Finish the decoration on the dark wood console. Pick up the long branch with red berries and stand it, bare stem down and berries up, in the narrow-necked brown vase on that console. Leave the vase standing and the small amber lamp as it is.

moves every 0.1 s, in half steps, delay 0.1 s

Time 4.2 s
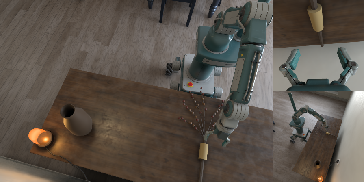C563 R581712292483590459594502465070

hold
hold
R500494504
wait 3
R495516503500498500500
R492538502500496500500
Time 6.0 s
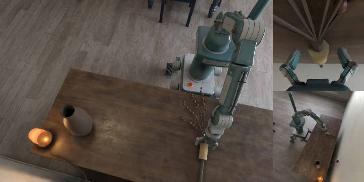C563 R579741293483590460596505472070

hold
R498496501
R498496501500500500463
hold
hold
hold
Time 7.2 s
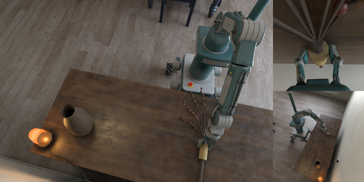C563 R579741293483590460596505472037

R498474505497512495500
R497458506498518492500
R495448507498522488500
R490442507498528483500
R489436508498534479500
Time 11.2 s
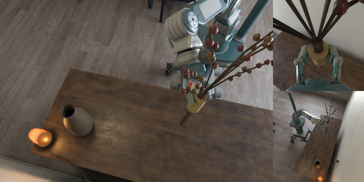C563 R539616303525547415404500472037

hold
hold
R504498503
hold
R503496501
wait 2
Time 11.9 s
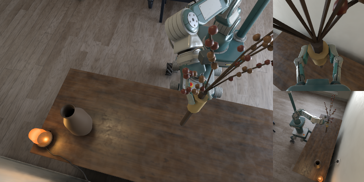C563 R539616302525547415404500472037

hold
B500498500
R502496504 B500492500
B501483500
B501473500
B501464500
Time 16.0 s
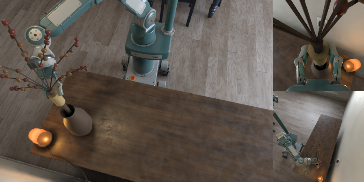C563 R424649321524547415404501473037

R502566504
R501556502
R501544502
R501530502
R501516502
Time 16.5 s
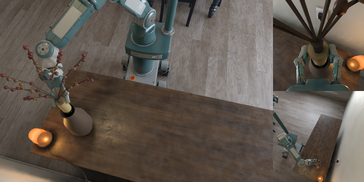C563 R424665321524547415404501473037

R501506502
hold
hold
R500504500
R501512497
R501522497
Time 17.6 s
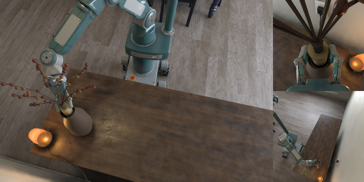C563 R424675320524547415404501473037

R501516502
R501508502
R501502502
hold
hold
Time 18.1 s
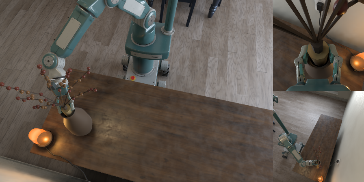C563 R424680320524548415404501473037

R502496504500500500533
hold
hold
hold
hold
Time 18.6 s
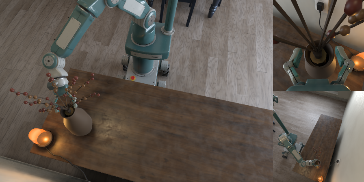C563 R424680320524548415404501473069

hold
hold
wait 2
R499494514
R493492529
R487490548
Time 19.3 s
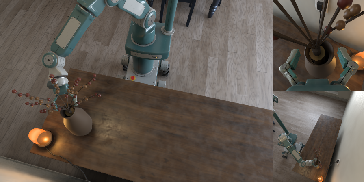C563 R424679322524548415404501473070

R484488563
R480482577
R478482582
R480482581
R482482573
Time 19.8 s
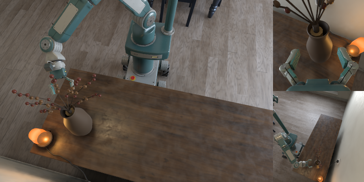C563 R418676340524547415404501474070

R486484555
R489488540
R495492521
R500494509
hold
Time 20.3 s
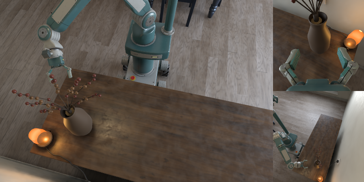C563 R415674351524547415404501473070

hold
hold
hold
hold
hold
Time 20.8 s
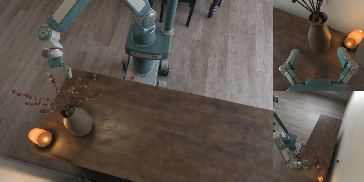C563 R415673351524548415404501473070

hold
hold
hold
hold
hold
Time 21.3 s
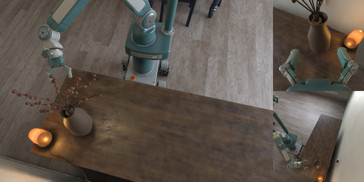C563 R415673351524548415404501473070

done
